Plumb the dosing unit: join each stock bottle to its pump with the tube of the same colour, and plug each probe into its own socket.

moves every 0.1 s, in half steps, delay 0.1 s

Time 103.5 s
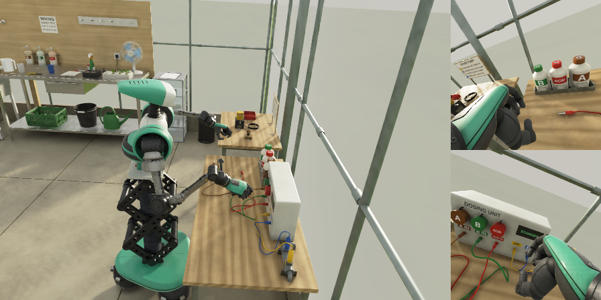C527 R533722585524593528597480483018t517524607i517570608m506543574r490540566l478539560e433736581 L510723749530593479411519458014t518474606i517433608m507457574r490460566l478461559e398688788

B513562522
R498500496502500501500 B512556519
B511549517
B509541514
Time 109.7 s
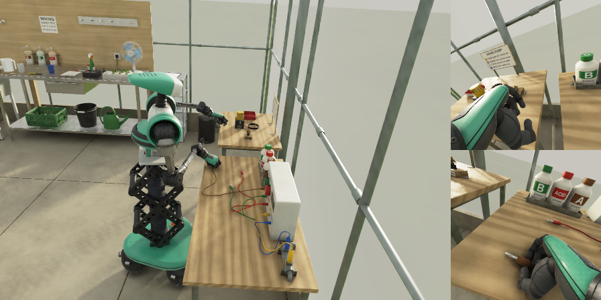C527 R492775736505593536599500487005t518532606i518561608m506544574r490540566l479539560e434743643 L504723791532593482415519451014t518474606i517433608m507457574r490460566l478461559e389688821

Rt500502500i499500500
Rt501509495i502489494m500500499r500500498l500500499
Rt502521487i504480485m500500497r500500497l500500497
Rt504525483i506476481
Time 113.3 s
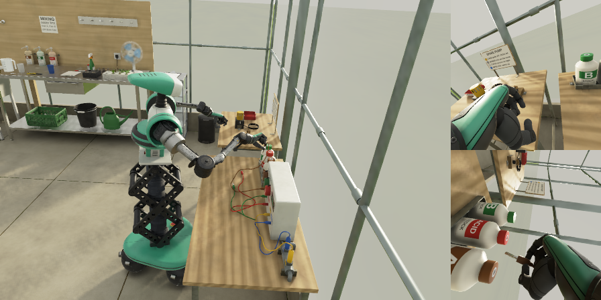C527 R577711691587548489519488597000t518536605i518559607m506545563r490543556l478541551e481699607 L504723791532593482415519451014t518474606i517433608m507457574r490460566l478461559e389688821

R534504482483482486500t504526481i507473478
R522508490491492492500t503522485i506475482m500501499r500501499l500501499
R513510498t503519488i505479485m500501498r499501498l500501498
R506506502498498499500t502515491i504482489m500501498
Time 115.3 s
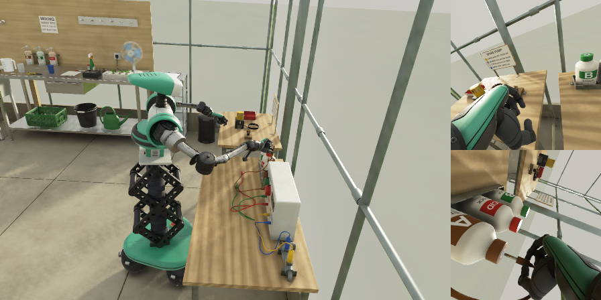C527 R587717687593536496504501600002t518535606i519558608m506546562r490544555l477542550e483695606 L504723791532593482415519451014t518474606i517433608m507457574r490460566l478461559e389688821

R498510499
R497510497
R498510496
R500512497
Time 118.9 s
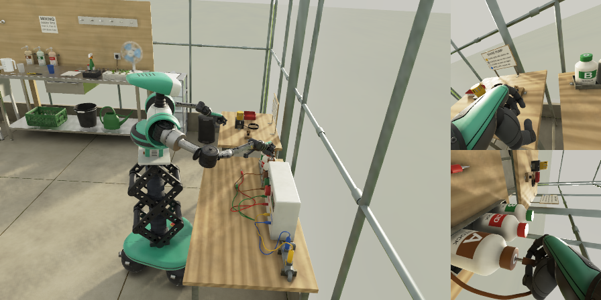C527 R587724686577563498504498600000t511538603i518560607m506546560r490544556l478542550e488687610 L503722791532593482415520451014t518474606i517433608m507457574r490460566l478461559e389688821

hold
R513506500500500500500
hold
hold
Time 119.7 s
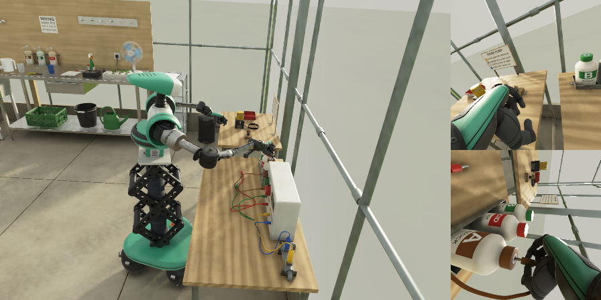C527 R587724686578563499504498600000t514538603i519560607m506546561r490544556l478542550e488687610 L504722791532593482415520451014t518474606i517433608m507457574r490460566l478461559e389688821

R510498501
R510486501
R510476501
R510466501 L503502500
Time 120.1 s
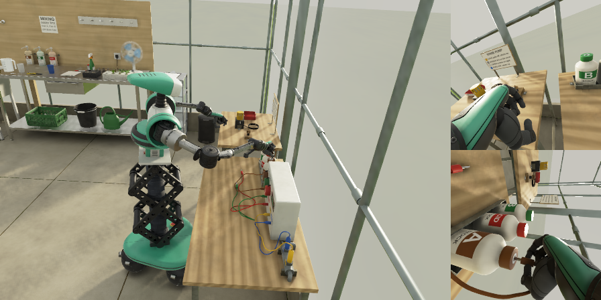C527 R587723686577564498504499600000t514538604i519560607m506546561r490544556l478542550e488687610 L504723791532593482415519451014t518474606i517433608m507457574r490460566l478461559e389688821

R507466501
R502468504503502500500
R485490511505506507500t503525480i507470476
R473498516509512508500t504523482i506475480
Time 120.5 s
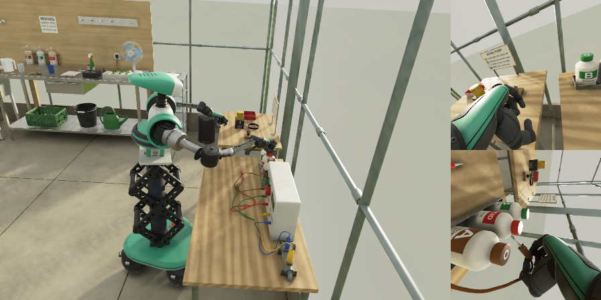C527 R588718686577564498505498600000t519543603i519553605m506545562r490544556l478542550e488685610 L505723791532593482415519451014t518474606i517433608m507457574r490460566l478461559e389688821

R452510528515520513500
R432526539520528520500t503521484i505477483m500501499r500500499
R413540549527536526500t503519486i505480485m500501498r500501498l500501498
R403546554532542527500t502516489i504483488l500500499
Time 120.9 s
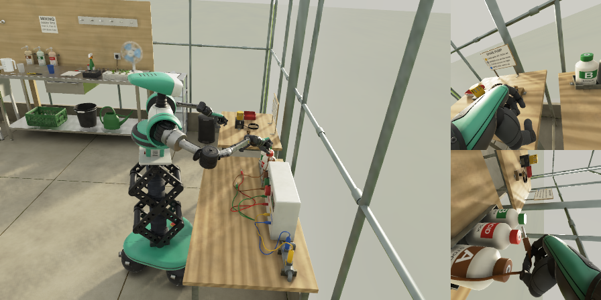C527 R578722692569572494520488597000t519542605i519551607m506545562r490544555l478542550e486689608 L504723791532593482415519451014t518474606i517433608m507457574r490460566l478461559e389688821

R398550557533546529500t503520486i505480485m501500500r499500500
R398552557535548530500t503523483i505478482m500500501l500499501
R402552555533546529500t504526479i506475477m500500502
R435536536523530520500t505529475i507473473r500500501
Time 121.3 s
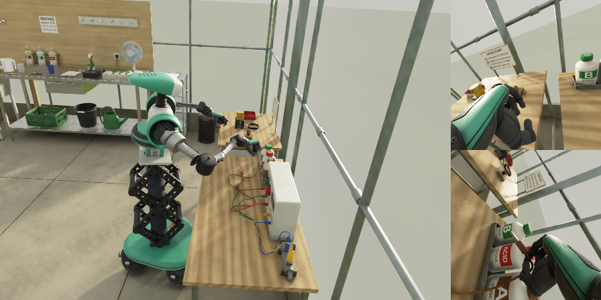C527 R557732703551586493553475581000t518542606i519551608m507546561r489544555l477542550e482703611 L504723791532593482415519451014t518474606i517433608m507457574r490460566l478461559e389688821

R473514516t505529474i507473472l501500501e498512509
hold
Ri508472471
R501500498500500500500t506528473i508471471
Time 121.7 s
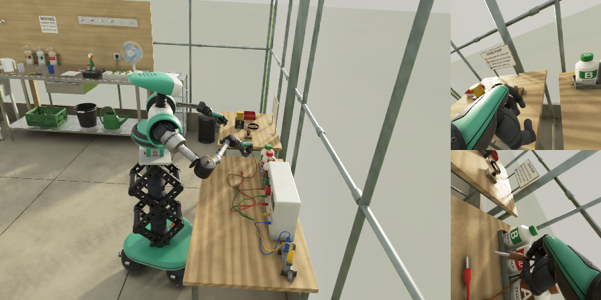C527 R550736706545589495561473574000t518544606i519552608m507546562r490544556l478542551e482704612 L504723791532593482415519451014t518474606i517433608m507457574r490460566l478461559e389688821

hold
hold
hold
hold
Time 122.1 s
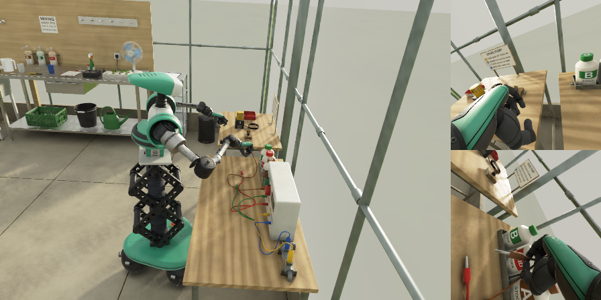C527 R551736706546589495561473574000t518544606i519552608m507546562r490544556l478542551e482704612 L504723791532593482415519451014t518474606i517433608m507457574r490460566l478461559e389688821

R500504500
R500506500
R500510500
R500510500
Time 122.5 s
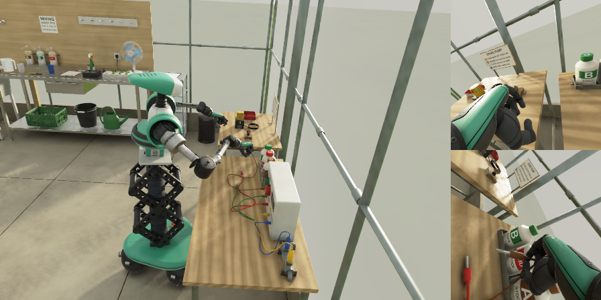C527 R551736706546589495561473574000t518544606i519552608m507546562r490544556l478542551e481705612 L504723791532593482415519451014t518474606i517433608m507457574r490460566l478461559e389688821

R500510500
R500508500
hold
R497502500
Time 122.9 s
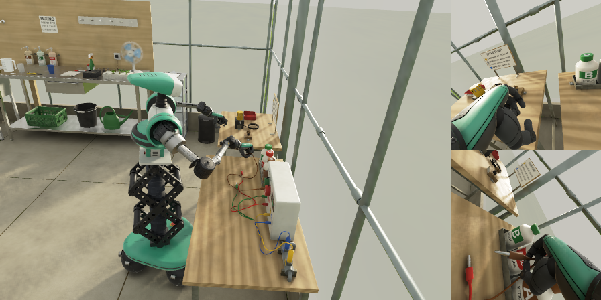C527 R551738706545589495561473574000t518544606i519552608m507546562r490544556l478542551e481705612 L504723791532593482415519451014t518474606i517433608m507457574r490460566l478461559e389688821

hold
hold
hold
hold
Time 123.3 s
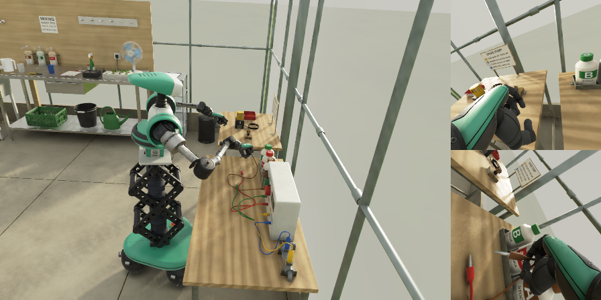C527 R551739706545589495561473574000t518544606i519552608m507546562r490544556l478542551e481706612 L504723791532593482415519451014t518474606i517433608m507457574r490460566l478461559e389688821

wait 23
R497496497503504503500m500499500
R491492492507510504500t504521482i506478480m500500502r500499501l500499501
R479484482516520509500t501504495i502496494m500498507r500498505l501499503
R465476473527532515500t499486500i498512499m500499510r500498506l501498507
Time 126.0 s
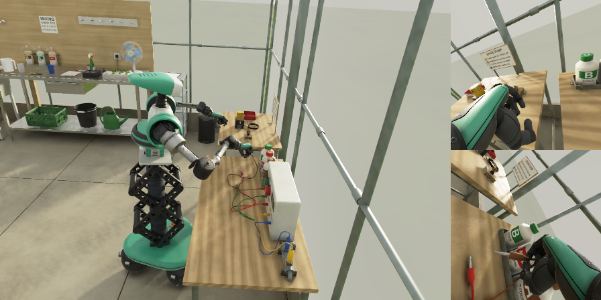C527 R549737705543590497567471568000t518543606i519552608m507545565r490543557l478541552e480706611 L504723791532593482415519451014t518474606i517433608m507457574r490460566l478461559e389688821

R450464463539546523500t499483501i498516500m500500506l501498504
R440458453546556526500i497516501m499500507r500498504l500499502
R434456448550560527500i497511500m499500505r500498504l500500502e463510463
R435456447549560529500t500498500i498507500m500499505l500500502e466506466
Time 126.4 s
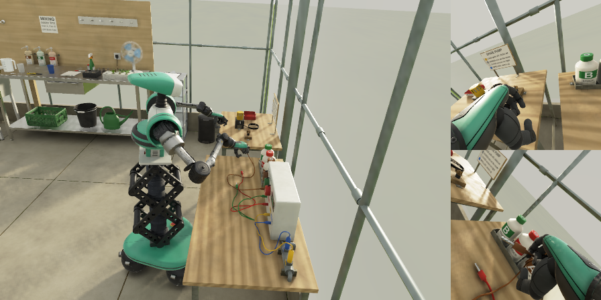C527 R537730697529595512590469531015t517527606i517569607m506544575r490540564l478540557e473709604 L504723791532593482415519451014t518474606i517433608m507457574r490460566l478461559e389688821

R444462454543554527500i499503500r500500502e471504472
R455470464534544522500l501500501e479504482
R469480478522530514500i500499500l501500501
R481490486513516509500i500497500m500500499
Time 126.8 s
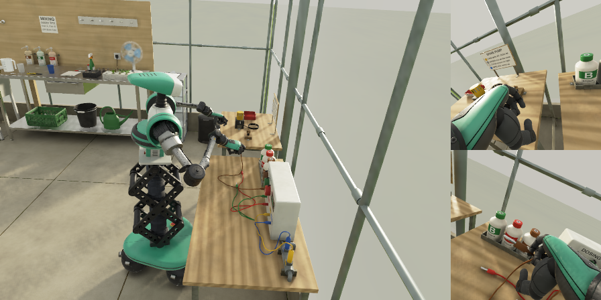C527 R528724690522594527598478497016t518527606i517572608m506543577r490540566l479540558e469709600 L504723791532593482415519451014t518474606i517433608m507457574r490460566l478461559e389688821

Ri500497500m500500498
R497500497502502501500i500496500
hold
Ri500498500m500500499
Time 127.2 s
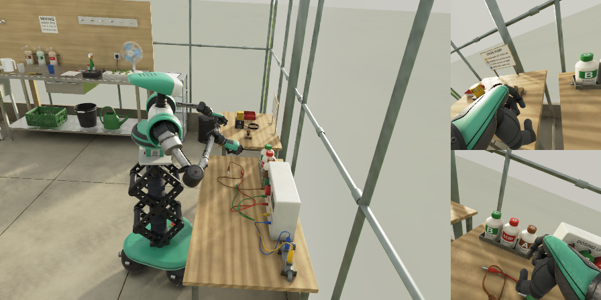C527 R526723689521593530598481492014t518527606i517568608m506543575r490540566l479540559e467710599 L504723791532593482415519451014t518474606i517433608m507457574r490460566l478461559e389688821

hold
hold
B501504498
B502512493
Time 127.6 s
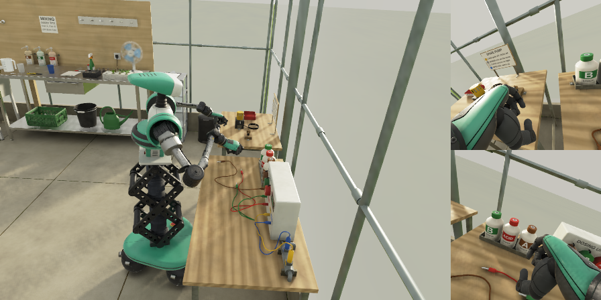C527 R526723689521593530598481492014t517527606i517568608m506543574r490540566l479540559e467710599 L504723791532593482415519451014t518474606i517433608m507457574r490460566l478461559e389688822

B504524487
B506535482
R499498510 B508544477
B509552473
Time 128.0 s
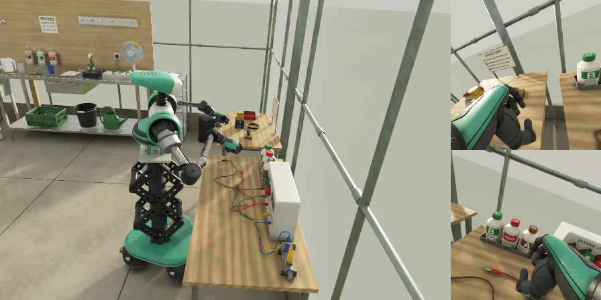C527 R525723694522593530597481488014t517527606i517568608m506543574r490540566l479540559e464710605 L507723797531593481413520454014t518474606i517433608m507457574r490460566l478461559e393688830

B510558469
B512562466
B513564465
B513565465
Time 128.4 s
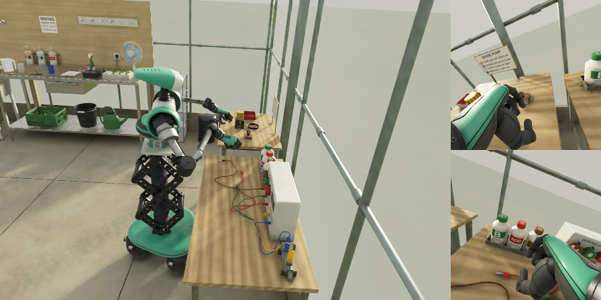C527 R524723710525593527596480478014t517527606i517568608m506543574r490540566l479540559e454710629 L517723814529593478409519463014t518474606i517433608m507457574r490460566l478461559e407688860

B512564466
B511560468
B510554471
B508547475
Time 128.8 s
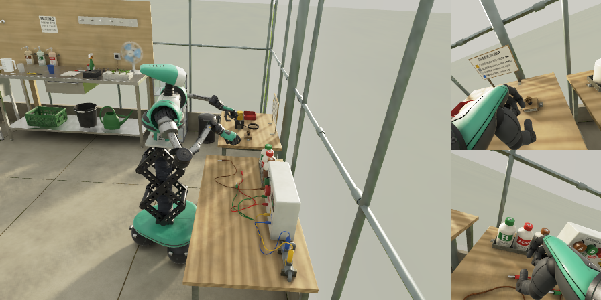C527 R525723725527593524593480470014t517527606i517568608m506543574r490540566l479540559e447710649 L527723829527593475406519471014t518474606i517433608m507457574r490460566l478461559e421688883

B507538479
B505528485
B503517490
hold
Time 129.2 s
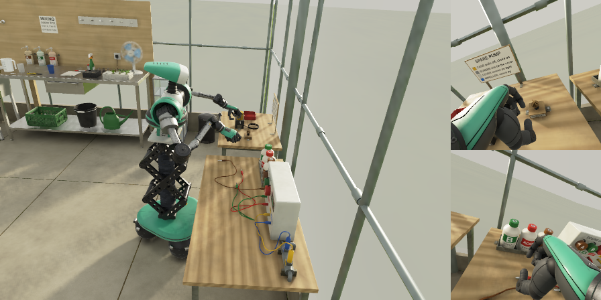C527 R526723731528593523592480466014t517527606i517568608m506543574r490540566l479540559e445710658 L532723835526593473405519475014t518474606i517433608m507457574r490460566l478461559e428688894

hold
hold
hold
hold
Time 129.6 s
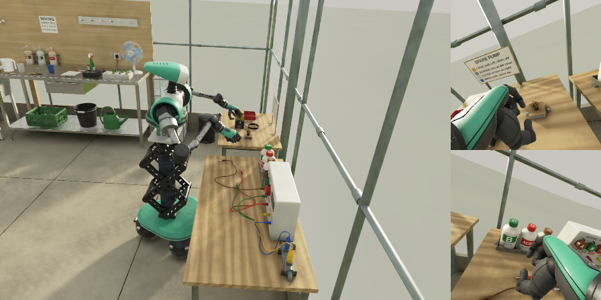C527 R525723730529593523592480465014t517527606i517568608m506543574r490540566l479540559e445710660 L532723834526593474405519476014t518474606i517433608m507457574r490460566l478461559e430688895

hold
hold
hold
R500502500499496502500
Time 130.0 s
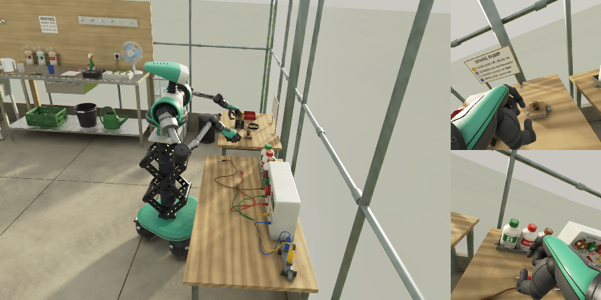C527 R526723731528593523592481465014t517527606i517568608m506543574r490540566l479540559e445710660 L532723835526593474405519476014t518474606i517433608m507457574r490460566l478461559e430688895

R500504503496490507500
R502510507491480516500
R501516511485468524500
R501524517481454531500
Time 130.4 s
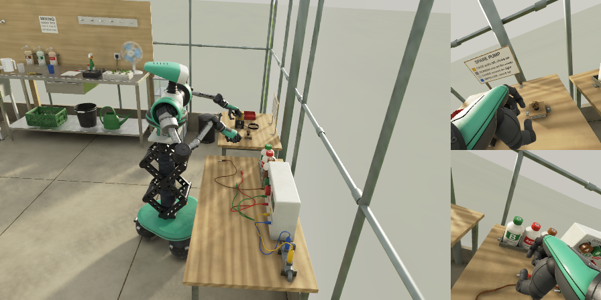C527 R525724732520596521596486475014t517527606i517567608m506543574r490540566l479540559e446709660 L532723835526593474405519476014t518474606i517433608m507457574r490460566l478461559e430688895

R501530520479442540500
R500534524479432543500
R500538524482428542500
R498540527487424539500
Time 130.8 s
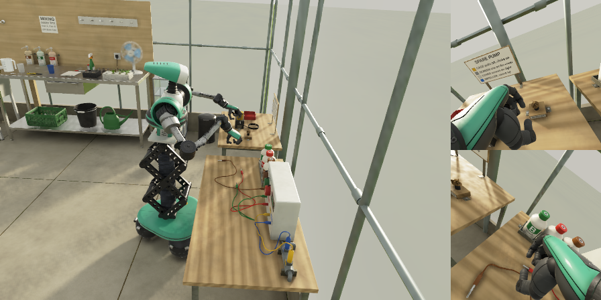C527 R524732736482598506596516521014t517527606i517567608m506543574r490540566l479540559e457706665 L532723835526593474405519476014t518474606i517433608m507457574r490460566l478461559e430688895

R496542526493422536500
R495544527501422533500
R494548529506422529500
R492550530515420526500
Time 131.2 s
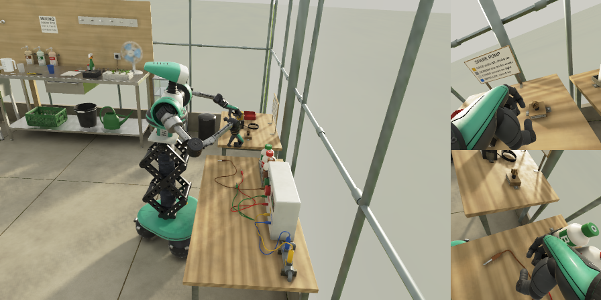C527 R522739740462592491571535561014t517527606i517567608m506543574r490540566l479540559e464706672 L532723835526593474405519476014t518474606i517433608m507457574r490460566l478461559e430688895

R491552529521420521500
R488556529531424513500
R487560531537430506500
R485562529541440498500
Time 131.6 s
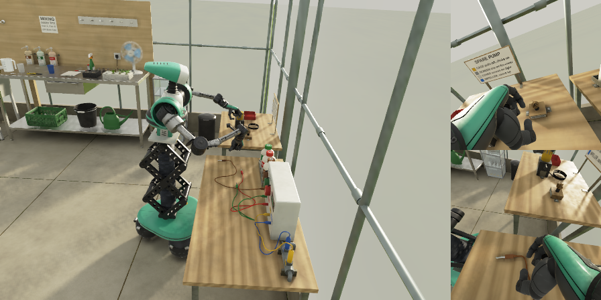C527 R520752747457589485519525595014t517527606i517567608m506543574r490540566l479540559e470709685 L532723835526593474405519476014t518474606i517433608m507457574r490460566l478461559e430688895

R485560524541450493500
R486550517533466492500
R488538511524478494500
R492524506511490496500
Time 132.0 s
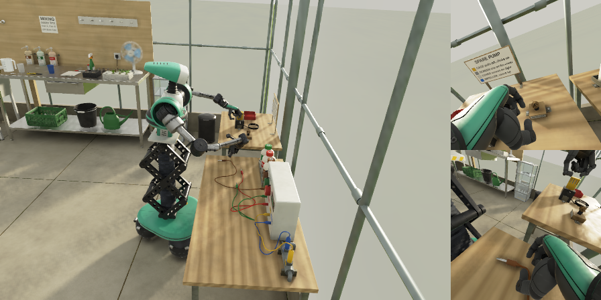C527 R517761751463593495494503600014t517527606i517567608m506543574r490540566l479540559e468714689 L532723835526593474405519476014t518474606i517433608m507457574r490460566l478461559e430688895

R496512502
R497506500501500498500
hold
hold
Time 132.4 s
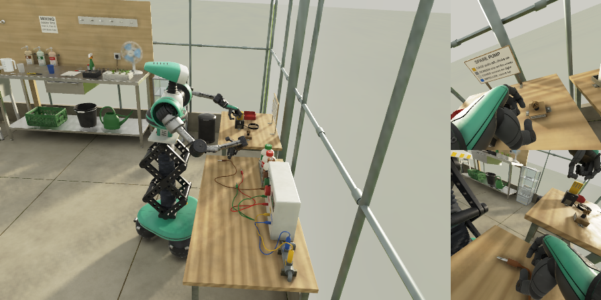C527 R516764751464593497491500600014t517527606i517567608m506543574r490540566l479540559e467715689 L532723835526593474405519476014t518474606i517433608m507457574r490460566l478461559e430688895

hold
R496504502500498500500
R490510502500496500500t500507498i501492497m500500498r500501499
R482526506499494502500t500501500i500498500m499500500r500501500
R476536506497492500500t500506498i501493498m500500499r500500499
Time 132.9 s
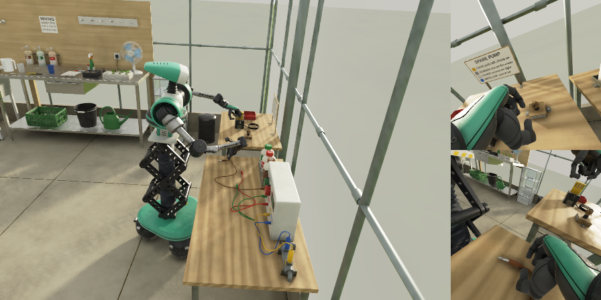C527 R515766752464593496489500599008t517531605i518563606m506543573r490540565l479540559e466716689 L532723835526593474405519476014t518474606i517433608m507457574r490460566l478461559e430688895

R476544506t502515494i503487494m500500498r500500497l500500498
R480540501500496500500t500499501i500502501m500500501r500500501l500499501
R487530500
R493520499t499488505i498511505r500500502
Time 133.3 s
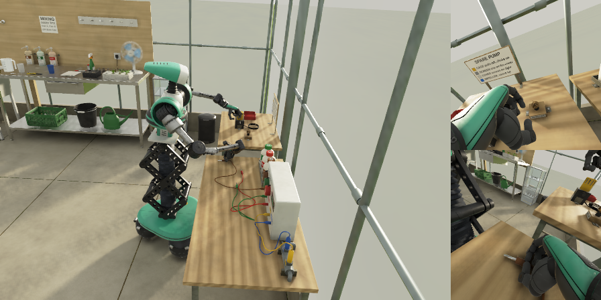C527 R511772752465593495486500599000t519538601i520557604m506543573r490540565l479539559e465718690 L532723835526593474405519476014t518474606i517433608m507457574r490460566l478461559e430688895

Rt498489506i498506503
Rt498490506i499501500
Rt499498502
R498504499t500503500i500497499m500500499l500501499
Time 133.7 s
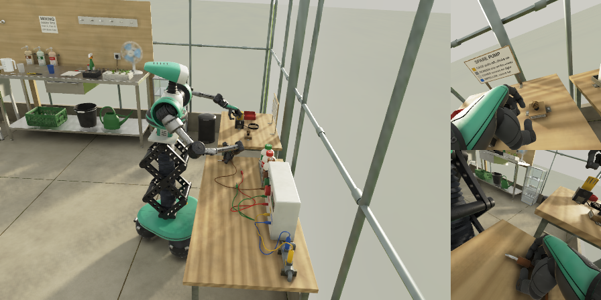C527 R511774753464593495486500599012t518528606i518565607m506543574r490540566l479539560e464719690 L532723835526593474405519476014t518474606i517433608m507457574r490460566l478461559e430688895

Rt500510498i501492497m500500497r500500497l501501498
R498502499500500500500t502519492i504483491l501500497
R500498500t503528484i505476484m500500497r500500497l501500497
R500496500t504527483i504476483m500500497r500500497
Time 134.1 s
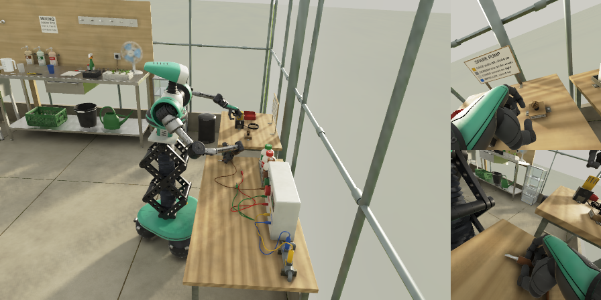C527 R511775752464593494486501599002t518535604i523559605m506543572r490540564l479539557e464719690 L532723835526593474405519476014t518474606i517433608m507457574r490460566l478461559e430688895

R500496500t504524485i500479486m500500497r500500497l501500498
Rt505520488i502481489m500500497r500500497l500500498
Rt504515491i503484491m500500497r500500497l500500498
Rt503511493i502487493m500500497l500500498
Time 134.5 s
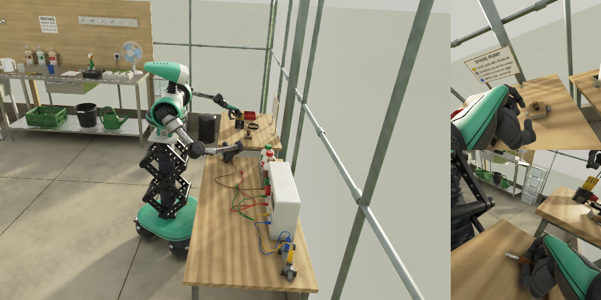C527 R511774752464593494486501599000t517537605i519560606m506543568r490540560l479539555e464719690 L532723835526593474405519476014t518474606i517433608m507457574r490460566l478461559e430688895

Rt502510494i502488494m500500497r500501497l500501498
R500498500
Rm500501498l500501498
R501488498
